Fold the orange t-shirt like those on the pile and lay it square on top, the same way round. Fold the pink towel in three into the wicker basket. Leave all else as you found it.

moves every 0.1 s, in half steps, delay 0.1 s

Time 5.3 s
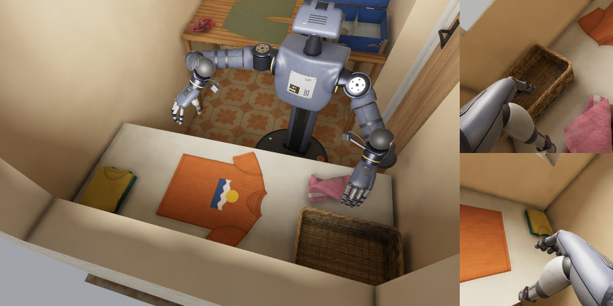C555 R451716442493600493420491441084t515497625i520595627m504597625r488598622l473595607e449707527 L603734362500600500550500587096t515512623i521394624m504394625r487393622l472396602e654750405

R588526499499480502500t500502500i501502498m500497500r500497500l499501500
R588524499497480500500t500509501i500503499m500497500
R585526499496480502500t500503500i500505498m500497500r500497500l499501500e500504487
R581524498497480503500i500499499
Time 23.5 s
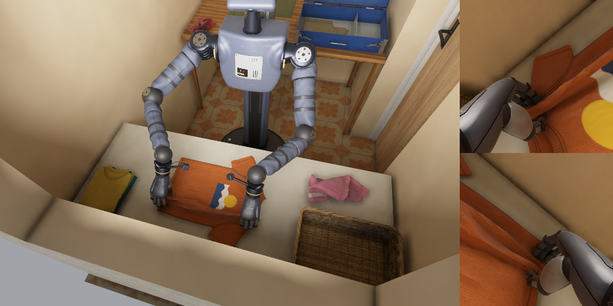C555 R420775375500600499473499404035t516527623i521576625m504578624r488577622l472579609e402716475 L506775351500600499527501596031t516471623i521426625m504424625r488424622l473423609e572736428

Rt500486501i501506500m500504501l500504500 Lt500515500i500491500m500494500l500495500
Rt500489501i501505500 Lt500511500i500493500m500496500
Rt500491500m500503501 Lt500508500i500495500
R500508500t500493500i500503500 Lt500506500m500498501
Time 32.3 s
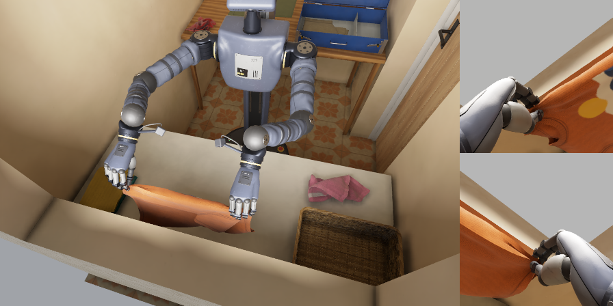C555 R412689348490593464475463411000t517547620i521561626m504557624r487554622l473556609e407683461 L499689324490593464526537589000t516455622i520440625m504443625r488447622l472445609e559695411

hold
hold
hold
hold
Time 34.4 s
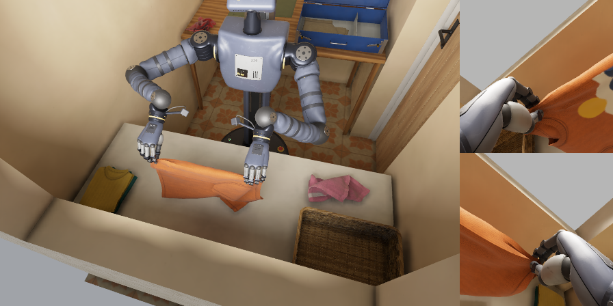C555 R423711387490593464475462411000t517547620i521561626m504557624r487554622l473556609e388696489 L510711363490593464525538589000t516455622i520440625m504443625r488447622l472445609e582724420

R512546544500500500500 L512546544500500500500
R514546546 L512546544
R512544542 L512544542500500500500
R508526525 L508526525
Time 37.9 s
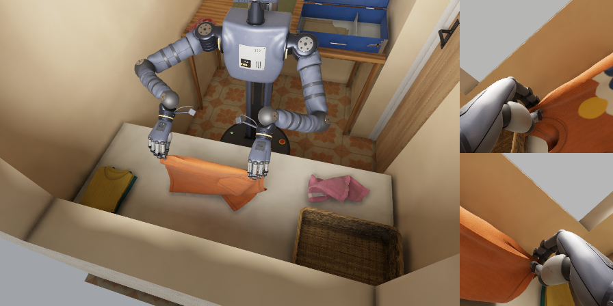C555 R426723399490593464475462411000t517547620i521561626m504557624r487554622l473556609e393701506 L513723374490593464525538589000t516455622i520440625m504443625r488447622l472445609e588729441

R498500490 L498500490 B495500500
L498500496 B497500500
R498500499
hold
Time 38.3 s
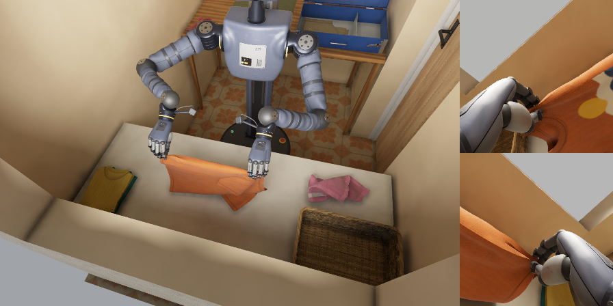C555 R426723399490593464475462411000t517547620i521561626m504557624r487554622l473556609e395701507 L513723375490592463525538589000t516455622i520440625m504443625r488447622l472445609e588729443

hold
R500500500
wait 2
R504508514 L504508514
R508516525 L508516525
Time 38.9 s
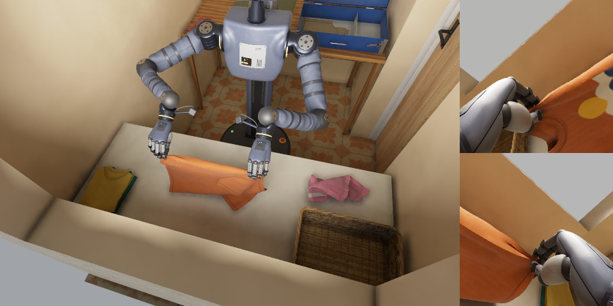C555 R426723399490593464475462411000t517547620i521561626m504557624r487554622l473556609e395701507 L513723375490592463525538589000t516455621i520440625m504443625r488447622l472445609e588729443

R510522535 L510522535
R512526539 L512526539
R511530543 L513530543
R514532546 L514532546
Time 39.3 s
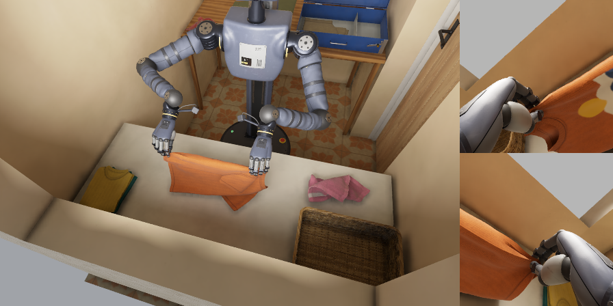C555 R428728406490592463475462411000t517547620i521561626m504557624r487554622l473556609e393703511 L515728381489592463525538589000t516455622i520440625m504443625r488447622l472445609e592733447

R514534549 L514536549
R514536551 L515538550
R514540551 L514538551
R516542553 L516542553503500500500e530520533
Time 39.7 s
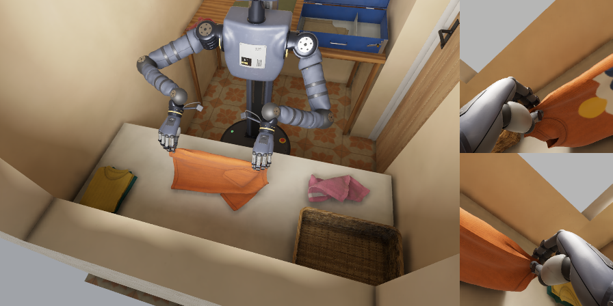C555 R431735416490592463475462411000t517547620i521561626m504557624r487554622l473556609e391706519 L518735392489592463525538589000t516455622i520440625m504443625r488447622l472445609e597739453

R514544554 L514544554e531518534
R514544554 L516544553
R516544553 L516544553
R514544551e495502530 L514544551
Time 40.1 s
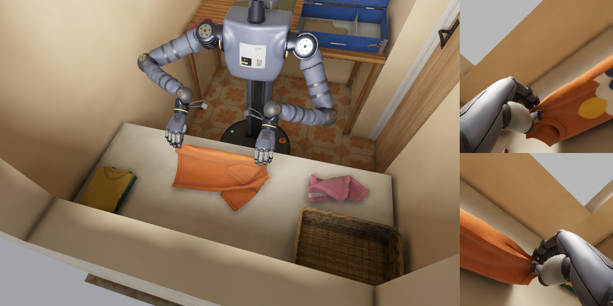C555 R434745428490592463475462411000t517547620i521561626m504557624r487554622l473556609e390708527 L521745403489593464525537589000t516455622i520440625m504443625r488447622l472445609e604743461

R513544550 L513544550
R514542549 L514542549
R514542546503500500500 L514542546
R512538542 L511538543
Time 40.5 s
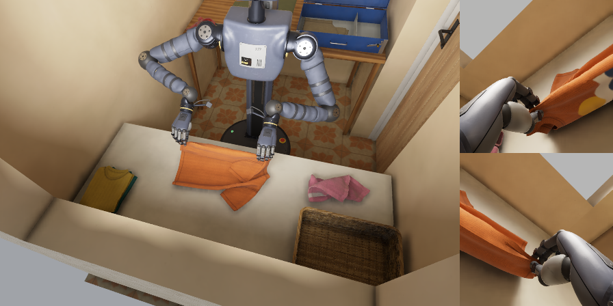C555 R437754439490592463475462411000t517547620i521561626m504557624r487554622l473556609e389709533 L525754414489593464525537589000t516455622i520440625m504443625r488447622l472445609e610747471

R512536539 L510536540e521506531
R509534536 L510534535e522502527
R508530531 L509530529
R508524525 L508524525
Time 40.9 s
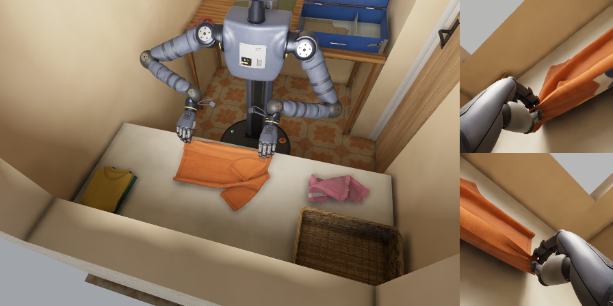C555 R440762447490593464475463411000t517547620i521561626m504557624r487554622l473556609e390711538 L527762423489593464525537589000t516455622i520440625m504443625r488447622l472445609e615749478

R505514515 L505514515
hold
hold
hold
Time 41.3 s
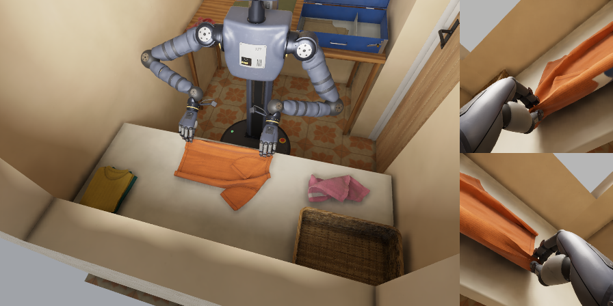C555 R441765451490593464475463411000t517547620i521561626m504557624r487554622l473556609e390712540 L528765426489593464525537589000t516455622i520440625m504443625r488447622l472445609e617749482

hold
hold
R500506506494500500500 L500506506494500500500
R502514513490500502500 L502514513490500502500
R503520518488500505500 L506520518487500502500
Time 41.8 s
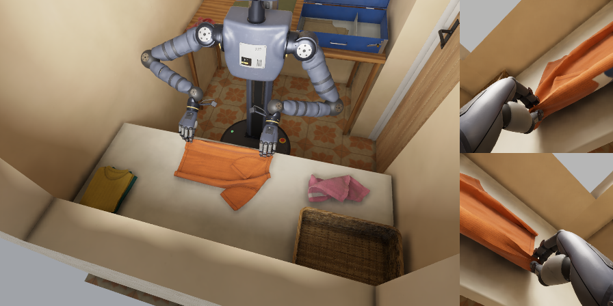C555 R441766451490592463475462411000t517547620i521561626m504557624r487554622l473556609e390712540 L528766426489592463525539589000t516455621i520440625m504443625r488447622l472445609e617749482

R506520518486500504500 L506520518486498504500
R506520518487500502500 L504520517488500505500
R504516514489500504500 L504516514489500504500
R502508507493500502500 L503508508
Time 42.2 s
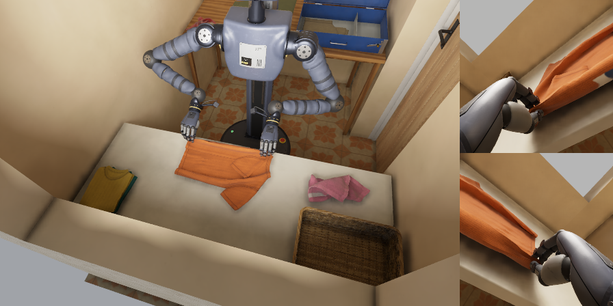C555 R442770454487588454476453415000t517547620i521561626m504557624r487554622l473556609e391715543 L529770430487588454524547585000t516455621i520440625m504443625r488447622l472445609e620750489

R500502503
hold
hold
R502500501
Rt502518491i500482493m500494497 Lt503476488
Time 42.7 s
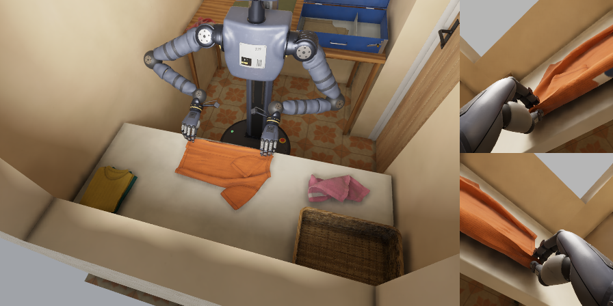C555 R442771455486587452476450417000t517547620i521561626m504557624r487554622l473556609e392716544 L529771431486587452523550583000t516455621i520440625m504443625r488447622l472445609e621750491

Rt501512495i500486495m500496498 Lt502483492i500515494m500506497r500499500l500499500
Rt500509497i499487496m500497499 Lt500499499i501506498m500501499r500495500l500494500
Rt499504499i498490497m500498500r500501500l500502500 Lt499510503i501500500m500497501r500492500
Rt498494502i499495498m500501500r500505500l500505500 Lt498512503i500499500m500497501l500494500
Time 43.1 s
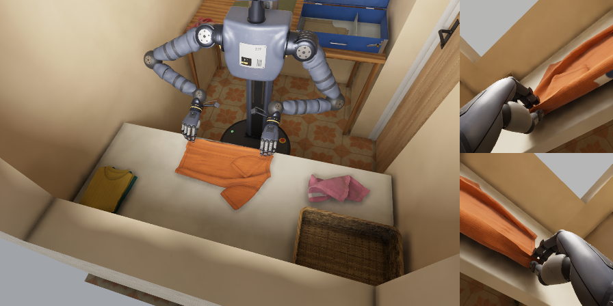C555 R442771455486587452476450417000t517547621i521562626m504557624r487554622l473556609e392716544 L529771431486587452523550584000t517457622i521441625m504442625r488444622l472442609e621750491

Rt498487503i500499499m500503500r500507500l500506500 Lt498512502m500497500l500496500
Rt498486503l500505500 Lt499505501
Rt499489502m500503501 Lt500501500
Rt500493501i500504501m500504501r500504500l500504500 Lt500502500i500497500m500497500r500497500l500496500
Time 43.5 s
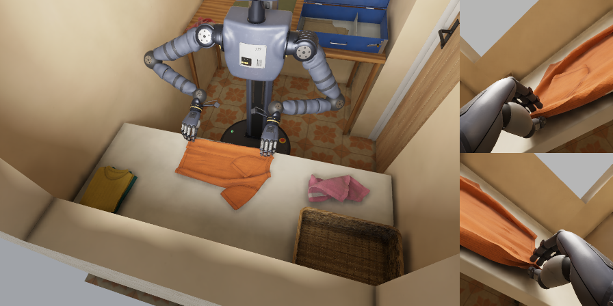C555 R442771455486587452476450417010t515535624i521560625m504560625r487561622l473562609e392716544 L529771431486587452523550584014t515469625i521440625m504439625r488439622l472437609e621750491

Ri500503500l500504500
Lt500502500
Ri500501500
Rt500497500i500503500m500503500r500503500l500503500 Lt500503500i500497500m500497500r500496500l500497500
Li500497500
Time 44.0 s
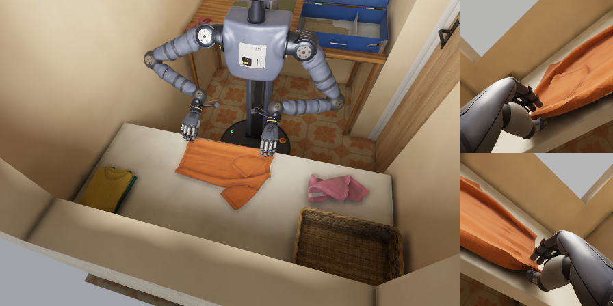C555 R442771455486587452476450417019t515530625i521563625m504563626r487564622l473566609e392716544 L529771431486587452523550584019t515470624i521437625m504436625r488436622l472434609e621750491

Ri500503500
hold
Rt500497500i500503500m500503500r500503500l500503500 Lt501503500i500496500m500496500r500497500l500497500
Ri500503500m500504500l500504500
Rr500503500
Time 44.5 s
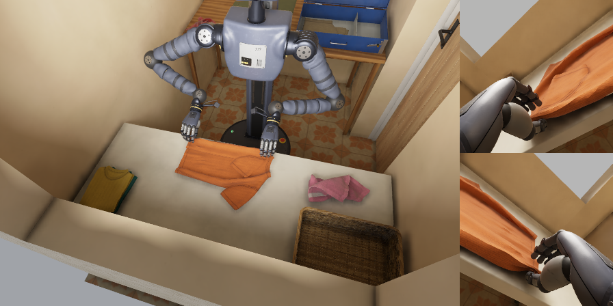C555 R442771455486587452476450417025t515527625i521567625m504567626r487567622l473569609e392716544 L529771431486587452523550584025t515473624i521433625m504433625r488432622l472430609e621750491

hold
Rt500497500i500503500m500503500r500503500l500502500 Lt500504500i500497500m500497500r500497500l500496500
Rt500496500i500503500r500503500l500503500
Ri500503500
hold
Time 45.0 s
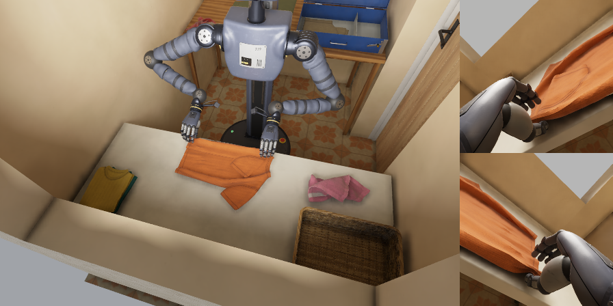C555 R442771455486587452476450417034t514523625i521571625m504572626r487572622l473574609e392716544 L529771431486587452523550584035t515478624i521428625m504428625r488428622l472426610e621750491

hold
hold
Rt501497500i500503500m500503500r500503500l500503500 Lt500503500i500497500m500497500r500496500l500497500
Rm500504500
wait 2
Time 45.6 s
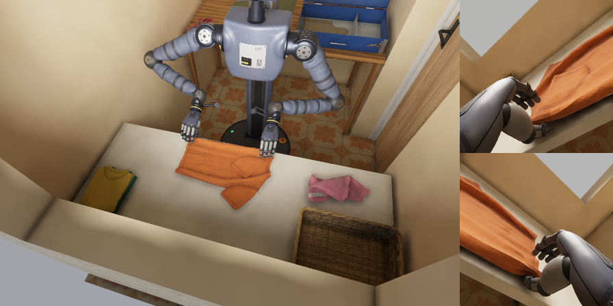C555 R442771455486587452476450417042t515519625i521575625m504575626r487576622l472578610e392716544 L529771431486587452523550584042t515481624i521425626m504425625r488424622l472422610e621750491

Rt500497500i500503500m500503500r500503500l500503500 Lt500504500i500497500m500497500r500497500l500497500
Rt500496500r500504500l500504500 Li500496500m500496500
Ri500503500 Li500497500
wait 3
R500488506503500500500t500498500 L502486507503500500500
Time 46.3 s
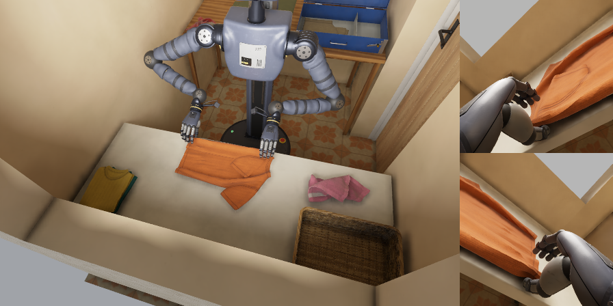C555 R442771455486587452476450417048t515516625i521579625m503579626r487580622l472582610e392716544 L529771431486587452523550584050t515485624i521421626m504421625r488421622l472419610e621750491

R499474510507500498500 L505470510507500498500
R497462513510500498500t500499500 L509460508510500498500
R497458510510500498500i500501500m501501500 L512456505511500496500t500501500i500499500r500499500l501498500e502490473
R492456503511500496500 L513456500514500496500e499488465
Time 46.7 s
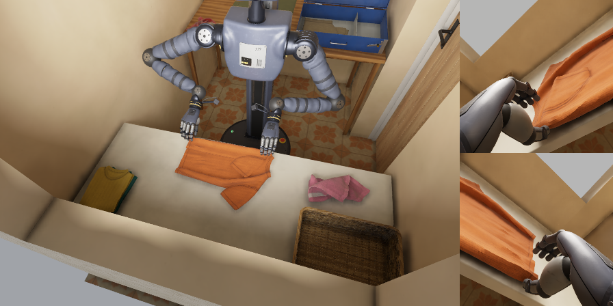C555 R442766457487589456476454415050t515514625i521579625m503579626r487580622l472582610e390712545 L530766432487589456524546586050t515485624i521421626m504421625r488421622l472419610e621750489

R487458500515500495500t500499500i500502500m500502500r500502500l500501500 L512456492515500495500t500502500i500498500m500499500r500498500
R482458493517500496500i500501500 L516456482515500495500
R476458488517500496500t500498500i500502500m500502500l500502500 L521458476517500496500t500502500i500498500m500498500r500498500l500499500
R472460481517500496500i500501500 L526460467517500496500
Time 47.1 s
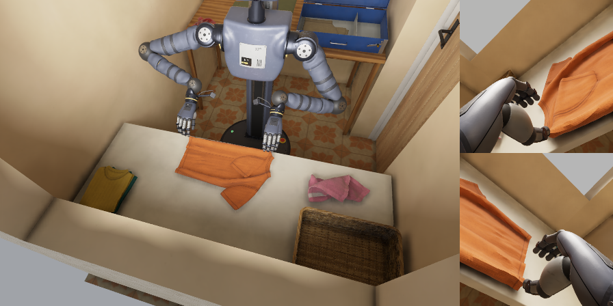C555 R439757458490593465475464410052t515513625i521580625m504581626r487581622l472583610e388705546 L533756431490593466525536590052t515487624i521420626m504420625r488419622l473417610e620747481

R468462476517500496500t500498500i500502500r500502500l500502500 L527462460514500496500t500502500m500498500l500498500
R465468470514500496500 L525468455514500496500i500499500r500499500
R466472469514500496500m500501500l500501500 L525474453514500496500i500499500r500499500
R469476468511500496500t500499500 L522480453511500496500
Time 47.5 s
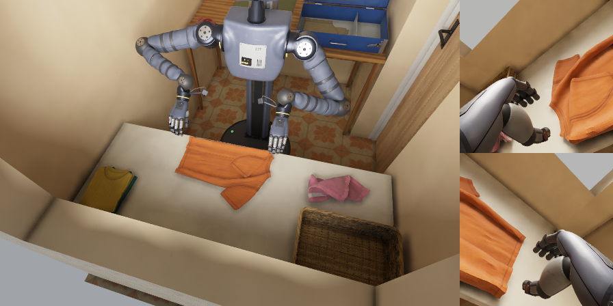C555 R433749453493597476474475407055t515512625i521582625m504582626r487583622l472585610e386698546 L539749423493597477526524593056t515489624i521418626m503418625r488418622l473415610e621741473

R474482472508500497500 L518486460510500498500i500499500
R485490484507500498500 L511492478
L505496491
hold
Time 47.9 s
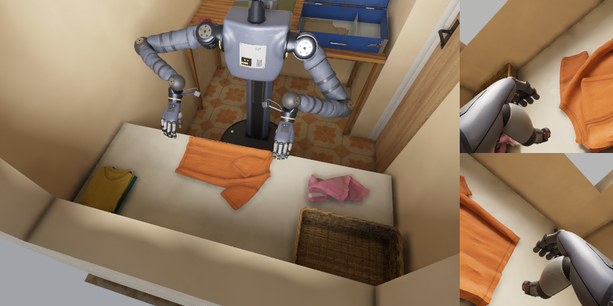C555 R427746448495599483473483405056t515511625i521582625m504582626r487583622l472585610e386697543 L543745415495599484527517595057t515489624i521417626m503418625r488417622l473415610e622737468

hold
R500500484e500502482 L483502486501500498500e482500482
R503502466503500500500 L463502469504500498500
R503504453507500498500 L452502454504500498500
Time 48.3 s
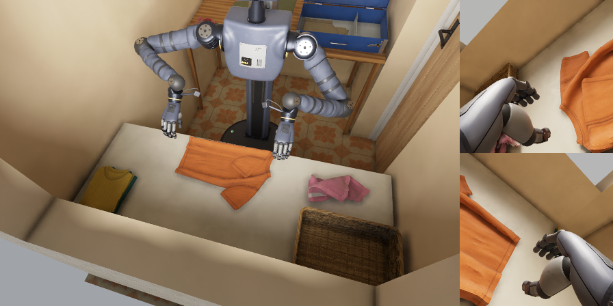C555 R427745447495599484473483405057t515511625i521582625m504582626r487583622l472585610e386697542 L542745414495599484527517595057t515489624i521417626m503418625r488417622l473415610e621737466

R503506450507500498500 L448504450506500500500
R503506447507500498500 L445504450506500500500
R506510447507500498500 L443506449506500500500
R505514444507500498500 L442510445504500498500
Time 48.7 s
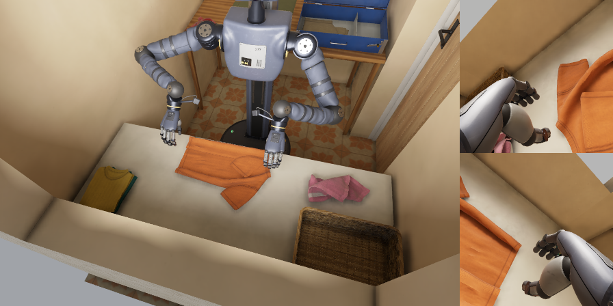C555 R428747436497599489473488404057t515511625i521582625m504582626r487583622l472585610e388702531 L531746404496599488527512595057t515489624i521417626m503418625r488417622l473415610e607738457

R505518444508500497500 L440514444507500498500
R503518447510500498500 L440516444507500498500
R503520450510500498500 L443518446507500498500
R502524454507500498500 L446520449506500500500
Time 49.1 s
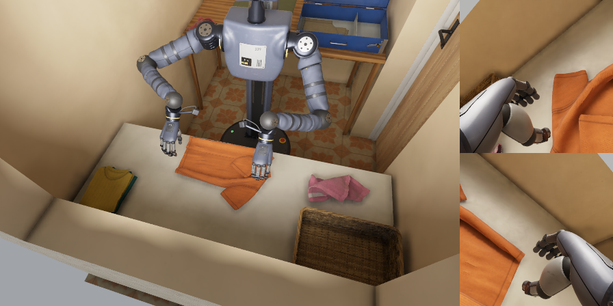C555 R429750425499600496473495404057t515511625i521582625m504582626r487583622l472585610e391706518 L518749392498600494527507596057t515489624i521417626m503418625r488417622l473415610e592737450

R502526460507500498500e519508459 L448522450506500500500
R501528464507500498500e517506465 L454524453506500500500
R500528469507500498500 L455528457504500498500
R501534474506500500500 L461536462
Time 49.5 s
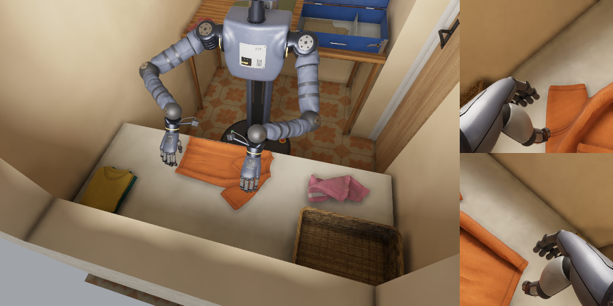C555 R429756416501600502473502404057t515511625i521582625m504582626r487583622l472585610e395708509 L506754382500600499527501596057t515489624i521417626m503418625r488417622l473415610e579733445

R501536477503500500500 L466542466500500500500
R500540482503500500500 L472550471
R500540484 L477554475
R500538487501500498500 L480552480
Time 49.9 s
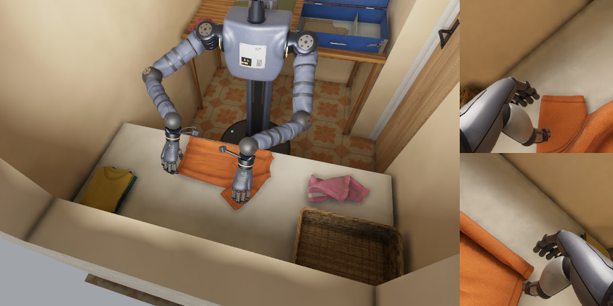C555 R429764411501600506473506404057t515511625i521582625m504582626r487583622l472585610e399712504 L499763374501600501527499596057t515489624i521417626m503418625r488417622l473415610e569732444

R498532493 L483542486
R500518497 L492524491
hold
R500500500
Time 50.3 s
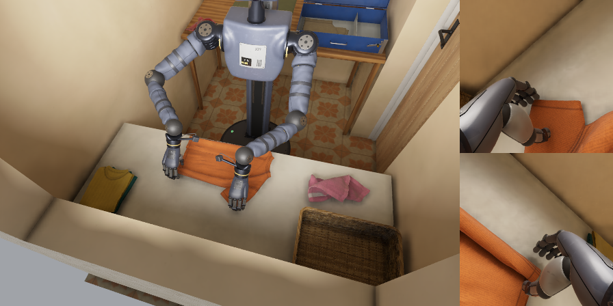C555 R429770409502600507473507404057t515511625i521582625m504582626r487583622l472585610e401714503 L495772371500600500528500596057t515489624i521417626m503418625r488417622l473415610e564732445

hold
L500500500
R500504500 L500502500
R500508500 L500504500
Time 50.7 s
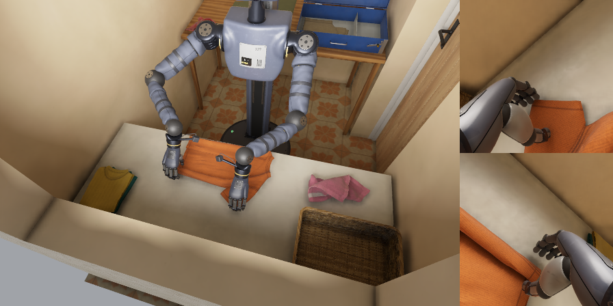C555 R429771409502600506473507404057t515511625i521582625m504582626r487583622l472585610e401714503 L495772371500600500527500596057t515489624i521417626m503418625r488417622l473415610e564732445

R502512501 L500508500
R502514501 L500510500
R500514500 L500510500
R500514500 L499508502
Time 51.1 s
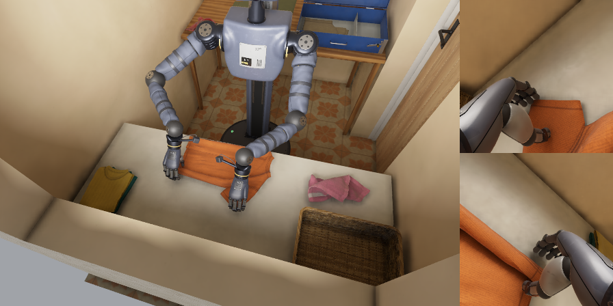C555 R430773409502600506473507404057t515511625i521582625m504582626r487583622l472585610e401716503 L495774371500600500527500596057t515489624i521417626m503418625r488417622l473415610e564732446

R500512500 L499506502
R502510501m500501500 L500506500
R502512501 Lm501499500
hold
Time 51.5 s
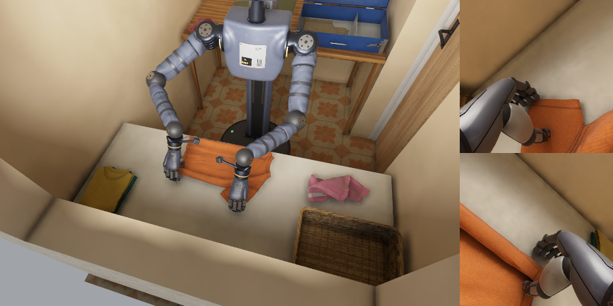C555 R429774409502600506473506404056t515511625i521582625m504582625r487583622l472585610e402716503 L495775371500600500527500596057t515489624i521417626m503418625r488417622l473415610e564733446

Ri500501500 L500506500
Rm500502500 Lt501501500
Ri500500501m500501500r501497500l500497500 Lt501500500r500503500l500503500
R500510503t500506499i500497500m500499500r501494500l500493500 Lt501491500i500504500m500502500r500505500l500505500
Rt501513499i500493500m500496500r500494500 Lt501482498i500509499m500505500
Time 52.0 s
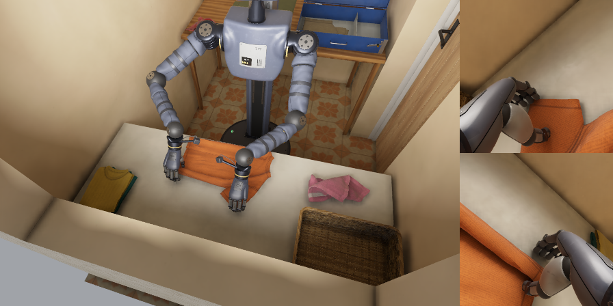C555 R429775409502600505473505404056t515511625i521582625m504582625r487582622l472583610e402717503 L495775371500600500527500596057t515488624i521417626m504417625r488418622l473417610e564733446

Rt502523496i500487498m500493499r500496500 Lt502470494i499515498m500508499r500503500l500503500
Rt502524495i500484498m500491499r500496500l500497500 Lt503467491i499518497m500511498r500505500l500504500
Rt501521495i500483498m500491499r500494500l500495500 Lt502478493i500514497m500511498r500507500l500507500
R502506504502500501500t498489503i500500501m500498501r500498500l500498500 Lt500495499i500507499m500509500r500509500l500509500
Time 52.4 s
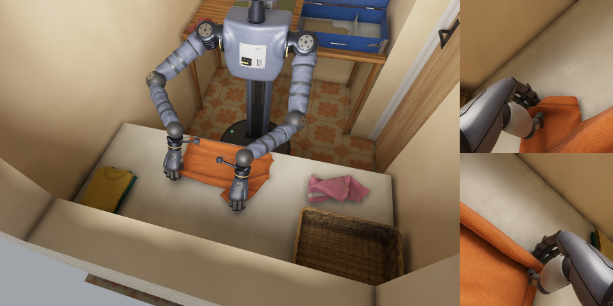C555 R429775408502600505473505404022t517535621i521570624m504575624r488576622l472577610e402717503 L495775371500600500527500596012t517457618i520434623m504426623r488424622l473422610e564733446

Ri500506502 Lt499507504i500501501r500509500l500509500
Rt499485504i500506502m500499502r500499500l501499500 Lt499509505i500499502
Rt500494501i500505502r500498500 Lt499510504i500497501m500500501r500502500l500502500
Rt500501500i500500501m500497501r500496500l500497500 Lt499511503i500496501m500499501r500499500l500499500
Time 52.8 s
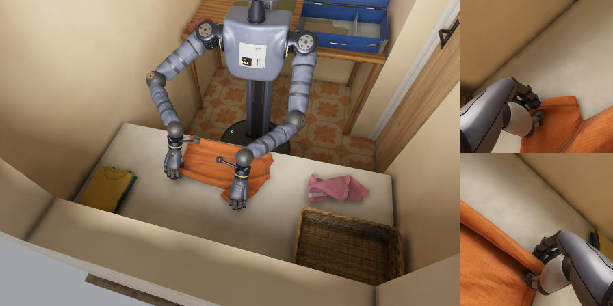C555 R430775409501600505473505404033t515523624i521570625m504573625r488573622l472575610e402717503 L495775371500600500527500596011t516461621i521437624m504433624r488434622l472432610e564733446

R500508503t500504500i500499500m500499500r500494500l500494500 Lt499513503i500495502m500498502r500497500l500497500
R500508503500502500500t501512498i500496499m500498499r500494500l500494500 Lt499508502i500498501m500501501r500500499l500499500
Rt502521494i500490497m500495498l500495500 Lt500500501m500498501r500504500l500503500
Rt503529489i500483495m500492497r500497500 Lt501492499i500504499m499500500l500505500
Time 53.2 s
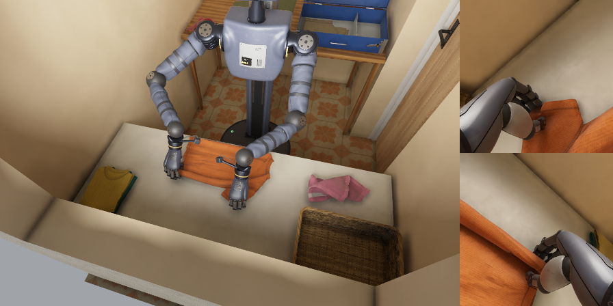C555 R430775409501600504473504404025t515530624i521568625m504571625r488567622l472569610e402717504 L495775371500600500527500596022t515470623i521433625m504433625r488433621l472430610e564733446

R500506503t503526489i499484495m500492498l500498500 Lt502482495i500509498m500503499
Rt502516493m500494499r500498500l500498500 Lt503474490i500514496m500506498r500502500
Ri499490497m500495499r500497500l500497500 Lt503475488i500514495m500508498r500502500l500502500
R499502502500500500500t502514494i500488497r500496500l500496500 Lt502483491i500511496m500507498r500503500l500503500
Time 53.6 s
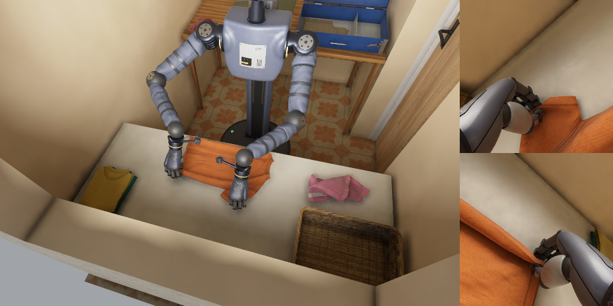C555 R430775409501600504473505404000t516547618i520560623m504562623r488564622l472566610e402717504 L495775371500600500527500596000t517454619i521440624m504437623r488437622l472435610e564733446

Ri500487496m500496499r500496500l500496500 Li499512496
Rt502515493i500486496m500496500r500497500 Lt502485493i499513496r500502500l500502500
R500502500499500502500t502516492i499485495m500495499r500497500l500497500 Lm500503500r500502500l500502500
Lt502484492i499514495r500502500
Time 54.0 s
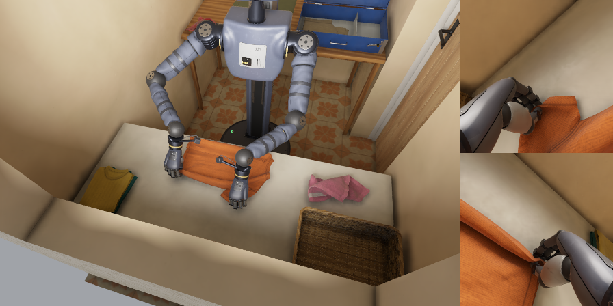C555 R430775409501600504473504404000t516547619i521560624m504560623r488560622l472562610e402717504 L495775371500600500527500596000t516451619i521440624m504441622r488440622l472438610e564733446

Rt503517492i499484494m501495499r500498500l500498500 Lt502483491i499516494m500504499r500503500l500502500
Rr500498500l500498500 Ll500502500
Lm501504499
Rt503518491i499483494m500494498r500498500l501498500
R500504500
